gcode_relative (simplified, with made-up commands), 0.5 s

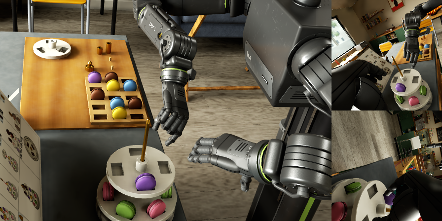R 384 139 185, 43 15 -89, -31 95 1, 29, tips 12 11 105, 13 68 106, 5 37 62, -8 34 55, -18 34 49. L 336 375 298, -3 -36 -93, -66 71 -25, 81, tips 13 10 103, 18 -89 104, 3 -90 105, -11 -90 102, -24 -88 86. Base. Camera 616 906 804, -24 -79 -57, -97 19 14

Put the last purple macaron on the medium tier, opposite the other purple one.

T1 G91 G1 X2.0 Y-135.2 Z-18.1 A-1.0 B3.1 C3.9 S28.8
